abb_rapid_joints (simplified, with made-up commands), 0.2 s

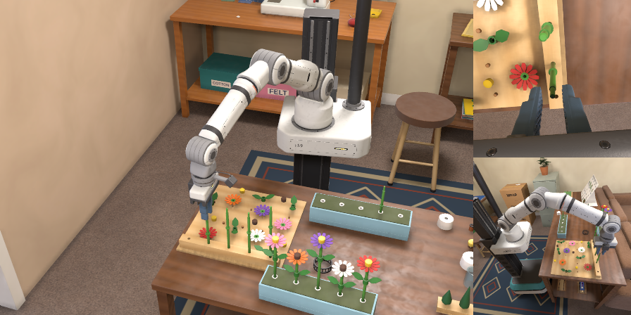R joints 23 52 59 0 70 -104, 703 -268 165, -1 0 -100, 99 -16 -1, 21. Torso joints 521. Base. Camera 1943 80 1279, -80 -16 -58, -18 98 -3
MoveAbsJ [22.6,52.4,58.5,-0.2,69.5,-103.6], v10, fine, tool0;
g_MoveTo 21.1;
Set_torso [520.6];
Set_base [0.0,0.0,0.0];

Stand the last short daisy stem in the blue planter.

MoveAbsJ [22.5,54.0,60.4,-0.2,66.1,-103.5], v150, fine, tool0;
